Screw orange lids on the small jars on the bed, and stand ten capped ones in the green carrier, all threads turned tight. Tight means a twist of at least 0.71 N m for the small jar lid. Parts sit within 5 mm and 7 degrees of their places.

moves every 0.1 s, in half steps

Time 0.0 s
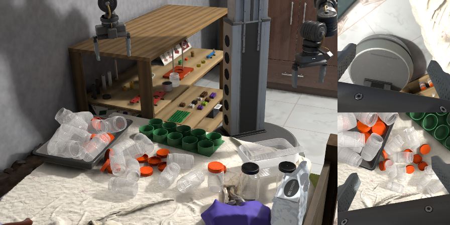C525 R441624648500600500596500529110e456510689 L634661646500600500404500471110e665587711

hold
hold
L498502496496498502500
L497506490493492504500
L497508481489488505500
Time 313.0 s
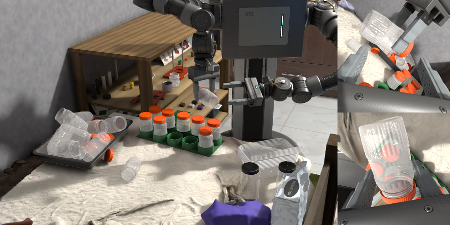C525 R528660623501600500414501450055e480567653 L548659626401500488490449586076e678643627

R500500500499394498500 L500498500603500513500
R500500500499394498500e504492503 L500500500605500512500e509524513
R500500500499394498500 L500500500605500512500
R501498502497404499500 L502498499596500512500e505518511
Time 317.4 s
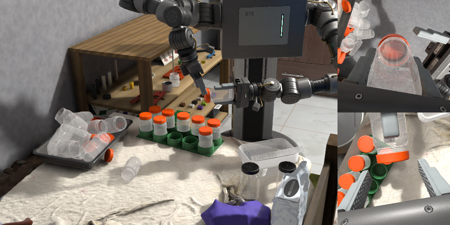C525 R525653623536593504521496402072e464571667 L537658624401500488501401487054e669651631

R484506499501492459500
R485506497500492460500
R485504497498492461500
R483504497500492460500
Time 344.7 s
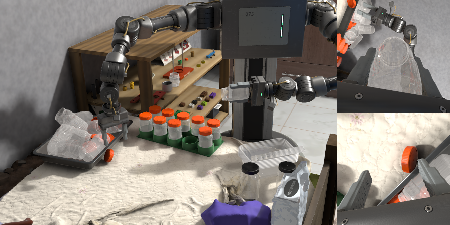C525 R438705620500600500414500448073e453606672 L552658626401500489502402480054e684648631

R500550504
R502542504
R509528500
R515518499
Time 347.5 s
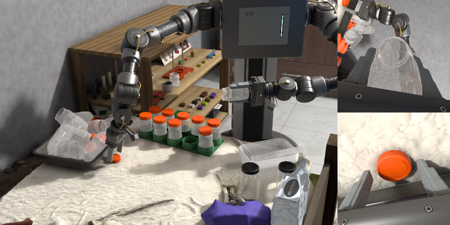C525 R434722621476597510461500408069e461615661 L552658626401500489502402480054e684648631

R493528504
R496516502
hold
hold
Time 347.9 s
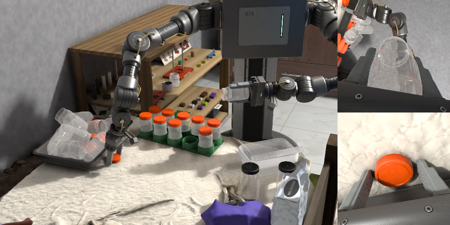C525 R434725622476597510461500408069e462618661 L552658626401500489502402480054e684648631

R500500500500500500460
R500500500500500500460
R500500500500500500460
R500502500500500500490
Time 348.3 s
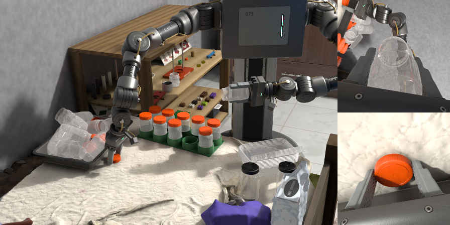C525 R434725622476597510461500408055e462618661 L552658626401500489502402480054e684648631

R500500500500500500490
R502492499500498500490
R504480498
R508462498501502497500
R512444496502504495500
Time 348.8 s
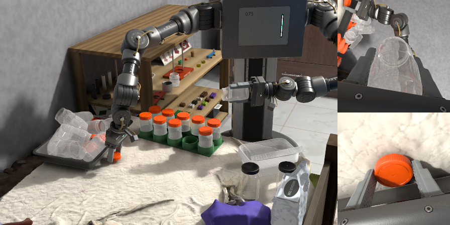C525 R434721621477597510461500408055e461615661 L552659626401500489502402480054e684648631

R517430498504506487500
R521422503507510478500
R534428510511512472500
R548440516513514469500
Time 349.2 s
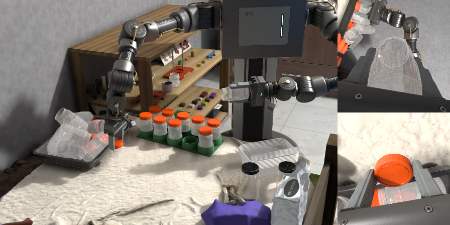C525 R439706622491598515456510411055e460607662 L552658626401500489502402480054e684648631

R565454523514514466500
R579462527515516463500
R588466531516516465500e497488504
R592468531516516465500e496482505
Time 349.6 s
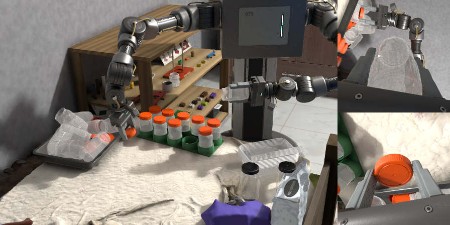C525 R454697627517595524451530418055e459604663 L552659626401500489502402480054e684648631

R593468533518514464500e497480504
R591468532518514464500e496488505
R589468533518514464500e491492509
R591466532518516464500e489494514
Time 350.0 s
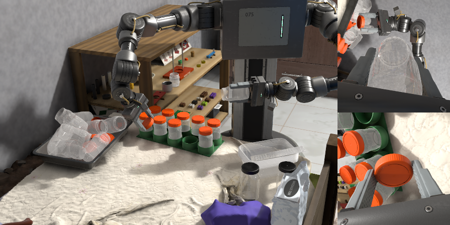C525 R473690633542585532454551427055e458600665 L552658626401500489502402480054e684648631

R591466532518514464500
R588464527518514466500
R584462515518514466500e495506507
R580456502520514465500e505504493
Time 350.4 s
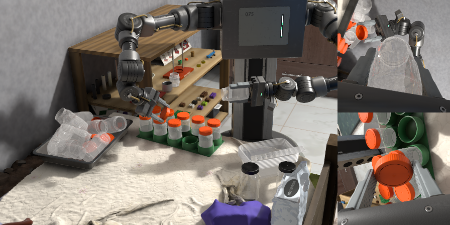C525 R491683639564567536461570440055e456601668 L552658626401500489502402480054e684648631

R573450481520512465500
R567448464520512465500
R563442452520512465500e537500454 L494498496
R560442451520510465500e538498456 L483500497
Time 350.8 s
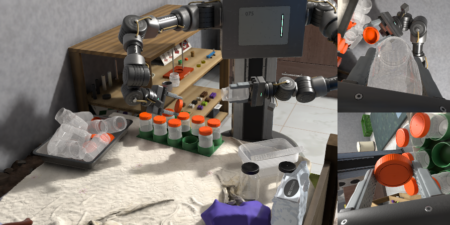C525 R505672632581544538476585454055e462602660 L552659626401500489502402480054e683648631

R560442451518510466500e532510466 L468500498
R561448457519510468500e519524477 L455500496
R558460468519510470500 L447500493
R554470479516508474500 L448500495
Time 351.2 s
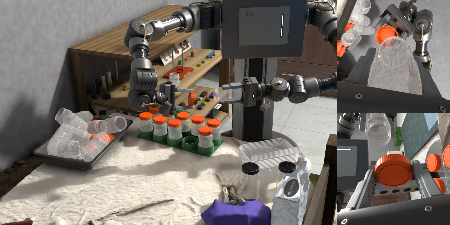C525 R518661624591519537494594467055e467606654 L543658625401500489502402480054e675648630

R540484491512506480500e496546506 L462500497
R529492499507504487500e492538511 L477498498500498500500
R514496502504502494500e494520505 L488498499
Re497506504
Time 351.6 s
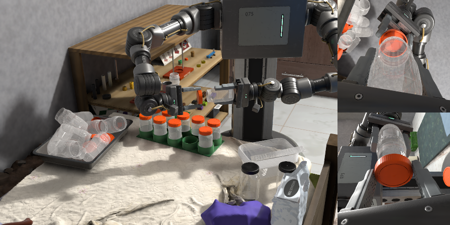C525 R524659623593507535503596473055e466613655 L537659624401500488502402480054e669649630

hold
hold
R504500503
R510500502499500498500
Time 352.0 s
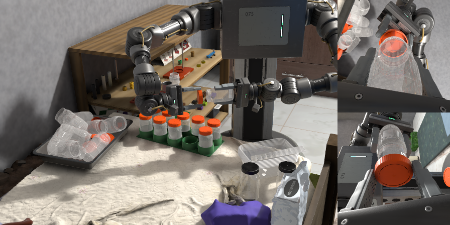C525 R525659623593507535503596473055e466613656 L537659624401500488502402480054e669649630

R520500503501500497500e496522509
R524500503501500497500e494528514
R524498503e492528511
R521498503e493524513
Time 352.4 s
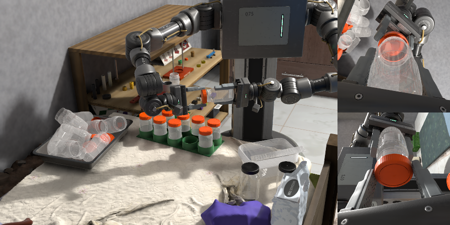C525 R529659623593505535505596474055e465618658 L537658624401500488502402480054e669649630

R517500503e492518511
R510500502e495512507 L500500500496500500500
R505500502e496506505 L500498500473500496500
Re496504502 L499498498447500493500
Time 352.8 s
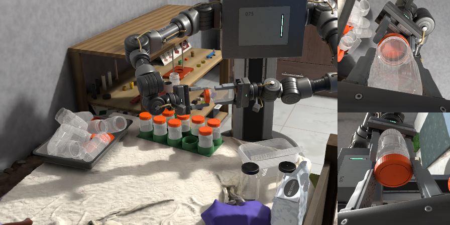C525 R531659623593505535505596473055e464621659 L538659624401500488501401488054e669648629

R503500501 L497500499419500490500e490470485
L497500499398500489500
L497498499388500488500e486462482
L497498499388500488500
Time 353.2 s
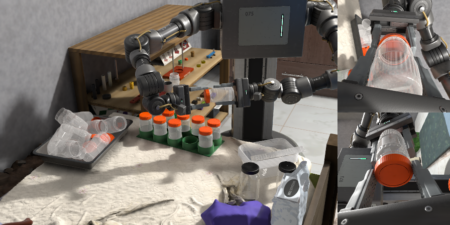C525 R531659623593505536505596473055e464621659 L538659624401500489494414551054e668642626

L497498499386500488500e483460484
L497498499386498488500
L497498499388498488500e478462487
L497498499390498487500
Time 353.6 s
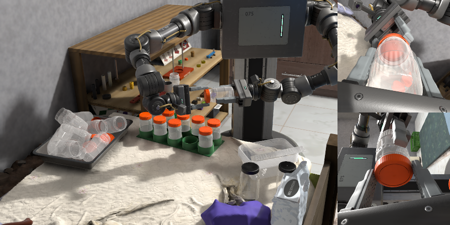C525 R532659624593505536505596473055e464620659 L538659624401500489489478597054e664635623

L497498499404500488500e479468490
L497498499427500493500
L499498498458498497500
L499498498484498499500
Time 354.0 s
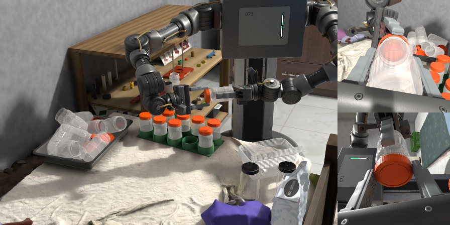C525 R532659624593505536505596473055e464620659 L538659624401501489490530595054e662630622

L497498499496498500500
hold
R500500500500500500519
hold
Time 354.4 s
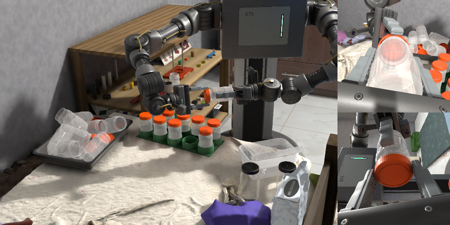C525 R531658624593505536505596473055e464620659 L538659624401501489490532594054e662630622

hold
hold
R500500500
R502500499499504498500
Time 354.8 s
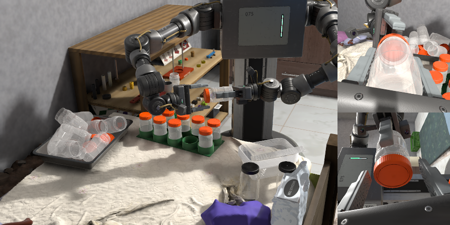C525 R532659624593505536505596473074e464621659 L537658624401500488489532594054e661630622

R503500501498508496500
R501500502495516496500e468548557
R500500500492522493500
R499500498492526493500
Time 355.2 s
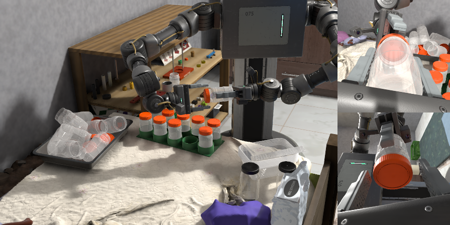C525 R532659624596503526505595470074e459629669 L537658624401500488489532594054e661630622

R499500498490524494500
R499498498483520493500 L502500499
R499498498471514492500
R500498500451506491500
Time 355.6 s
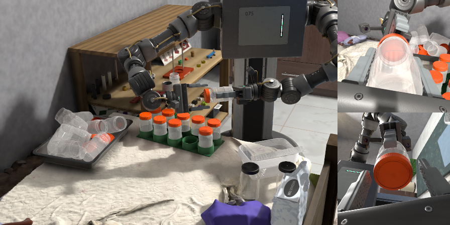C525 R532659623599501512505590457074e455638681 L537658624401500488489532594054e661630622

R500500500430502491500
R502500499411500489500
R500500500397500487500
R500498500388500488500
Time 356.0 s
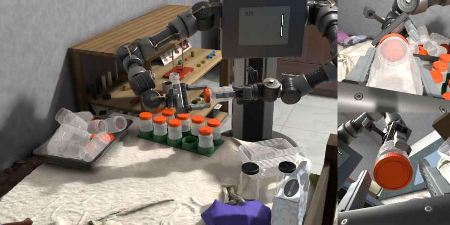C525 R532659623599500512510549413074e453635682 L537659624401500488489532594054e661630622

R500500500391500488500
R500500500410500490500
R500500500434500493500
R501500502464500496500
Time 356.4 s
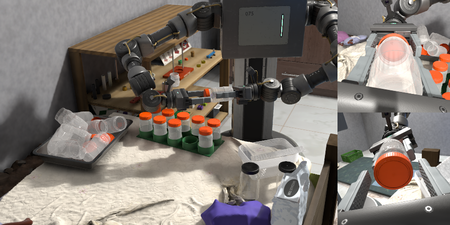C525 R532659623599500512511485402074e452632682 L537659624401500488489532594054e661630622

R500498500487500497500
R500500500
R500500500500500500460
R501500502500500500460
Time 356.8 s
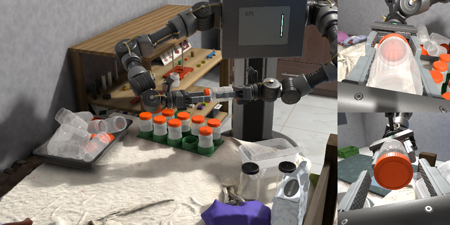C525 R532659623599500512511479403074e452632682 L537659624401500488489532594054e661630622

R500500500500500500460
R500500500500500500460
R500500500500500500460
R500500500500500500490
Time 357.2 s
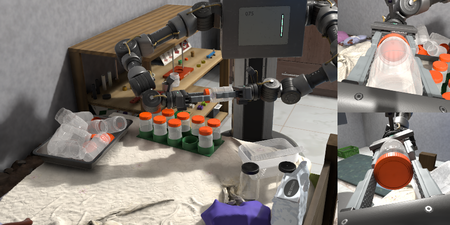C525 R532659623599500512511479403054e452632682 L537659624401500488489532594054e661630622

R500500500505500502490 L500500500496500500500
R500498500527500504490 L500500500476500497500e494488496
R500498500556500508500 L500500500450500494500
R500500500585500508500 L500500500424500492500
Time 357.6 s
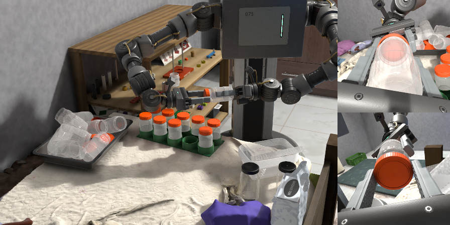C525 R532659623599501512512506401054e452632682 L537659624401500488490554584054e660628621

R502500499602500511500 L500500500410500490500e495490498
R502498499612502512500 L500498500400500488500e500498500
R502498499614502512500 L501498502398500489500
R502500499614502512500 L501500502399500491500e501508502
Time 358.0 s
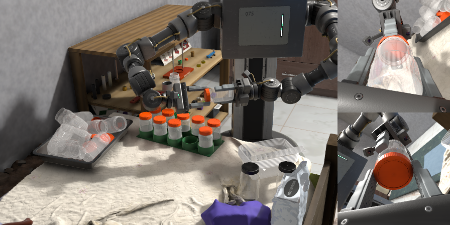C525 R532659624599501513507577436054e454636682 L538658624401501489498596527054e659626621

R499500498614502512500 L498500501396500490500
R499500498614504512500 L500500500399500491500e501510502
R501498497614504512500 L501498502399500491500e501508502
R501500497613502510500 L501498502399500491500e504512503
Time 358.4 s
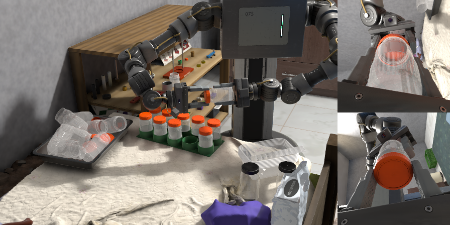C525 R532659624599501512499600502054e456640681 L537659624401501488505594465054e659626621

R499500498614502512500 L499498503396502490500
R499500498614502512500 L499500503399502491500e498504501
R499500498614502512500e508516498 L499498503398502489500e504508500
R501500497614500512500e504506498 L501498502398502489500
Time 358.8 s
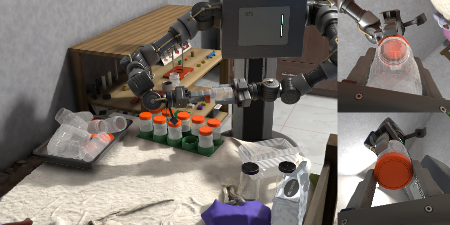C525 R532658623599500512490558581054e458644680 L537659624401501488511536408054e659627621

R502500499615500513500e500500500 L502500504398502489500e500500500
R500500500616500515500 L501500502398500489500e498502501
R499500498613500514500e501502502 L501498502398500489500e505506504
R499502498613502514500e496498502 L503500501397500487500
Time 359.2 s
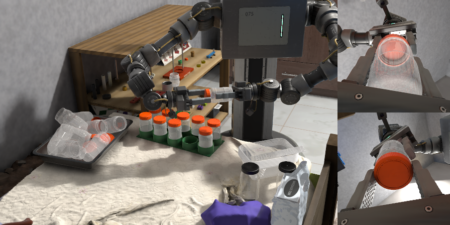C525 R533658623599499512488479597054e459645680 L537659624401500488511464407054e659627621

R499502498611500515500e499496503 L500500500402500487500
R498502501594500513500e496496502 L501498502416500489500
R498502501574500509500 L503500501435502491500e492484497
R498500501554500508500 L503498501453502492500
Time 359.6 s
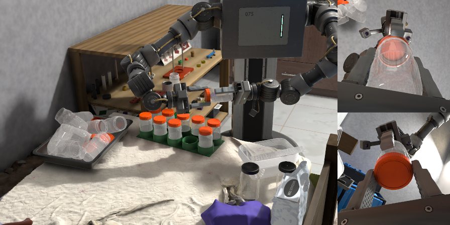C525 R533658623599499511492426567054e458645681 L537659624401500488507421440054e656623621

R500500500539500507500e499496498 L502498499463502494500
R498502501522500504500 L502500499478502496500
R499500503511498503500
R499500503
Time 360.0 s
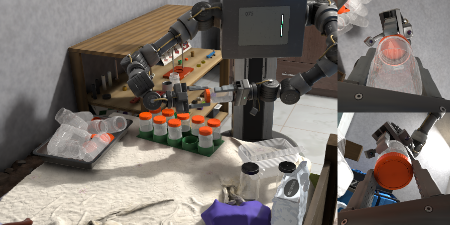C525 R533658623599500511494418557054e458645681 L537658624401500489506414450053e655622621

hold
R499500503503498501500
R499500503509498500500 L504500498495498498500
R499500503517498503500 L504500498490498498500
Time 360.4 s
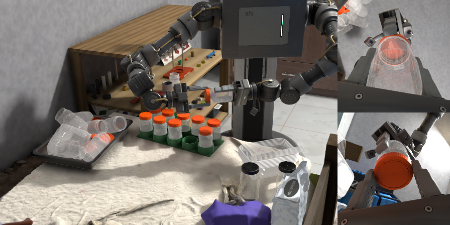C525 R533659623599500511493416554054e458645681 L537659625401500488505413451053e655622621

R498500501521498503500e497494499 L503500496488500499500
R498500501524500503500 L503500496486500498500
hold
L503500496
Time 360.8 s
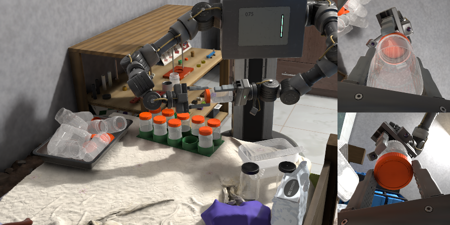C525 R533659623599500510495412547054e458645681 L537658625401500489506412453053e655622621

hold
hold
L504502494492498497522
hold
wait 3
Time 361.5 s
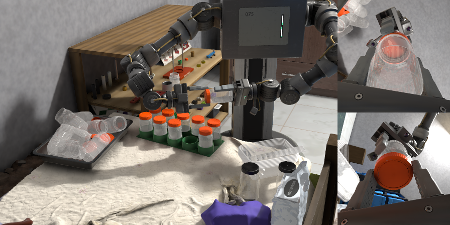C525 R532659623599501510496411546054e458645681 L537658625401500489506411455061e655622620

hold
L501500497497500499500
hold
R502500499486500498500 L505498502
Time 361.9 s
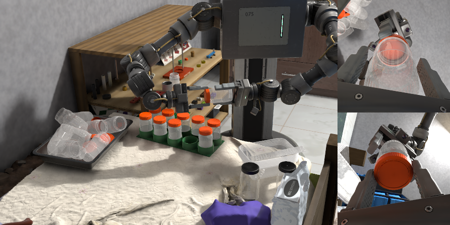C525 R532659623599500511495410544054e458645681 L537659624401500488505410456075e655622620

R500500500460500496500 L518498504
R501498502431500493500e487480505 L540500504
R501498502407500489500 L564500508
R500498500393500487500 L583500509e565484496
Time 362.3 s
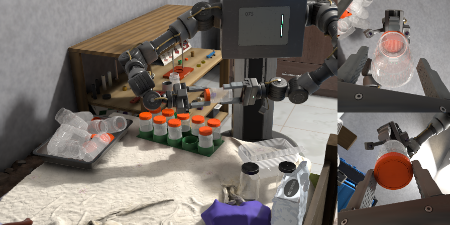C525 R532659623599500512490447584054e456641681 L547659625401500488505410456075e662621620

R500500500388500488500 L591500512e539456493
R500500500398500489500 L581500510e514442493
R500500500414500490500 L564498506502502499500e516456496
R498500501442500496500 L538498503514502502500e535498502
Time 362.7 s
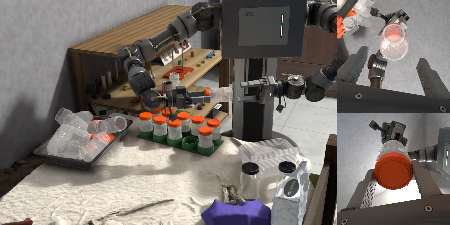C525 R532659623599500512488513598054e454638682 L563658627401501489504411455075e668612619

R499502503472500503500 L516500501537500506500e556534508
R498506505493500513500 L504502503565500509500e568560515
R494510510497500521500 L499500503590500510500e577574524
R490512512497500529500 L500498500605500512500e571576529
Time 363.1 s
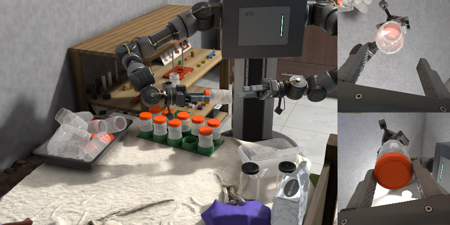C525 R531660625599512511486519597054e452634683 L563658627401500489509445417075e681623622

R489514514496500536500 L502498499609500512500
R488514515497500538500 L502500499607500513500
R486516516496500540500 L500500500607500513500
R486516516496500540500 L500500500609500512500e511518508
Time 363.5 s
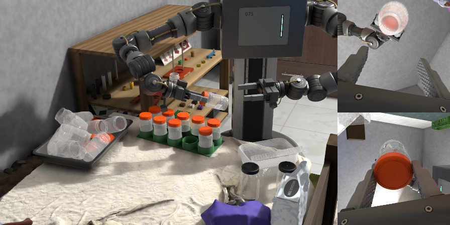C525 R529663628592539510481518597054e450626684 L563658627401500489511521403075e689632626

R486514516496500540500 L501498502609500512500
R486514516495500539500 L501500502607498513500e508514507
R485514514495500539500 L500500500607498513500
R485514514497500538500 L500500500607500513500
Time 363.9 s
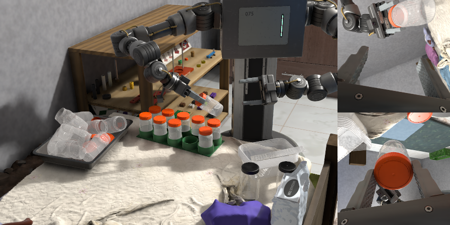C525 R526666631579560509477516596054e448620684 L564658627401500488507578438075e690635627

R483514515498498539500 L502500499609500512500e509516509
R483514515496498540500 L502500499607500513500
R483512515495500539500e503464483 L500500500607500513500e508514507
R483510515495500539500e503452483 L500500500609500512500
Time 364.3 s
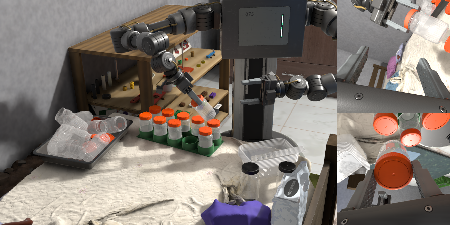C525 R522669634557582506473511596054e449615681 L564658627401500488498598521075e692639629

R480510514495500539500e505454475 L500498500609500512500
R480510514496500540500e512456471 L501500502609500512500
R481510516496500540500e514452466 L500500500607500513500
R481510516496500540500e518452461 L500500500607500513500
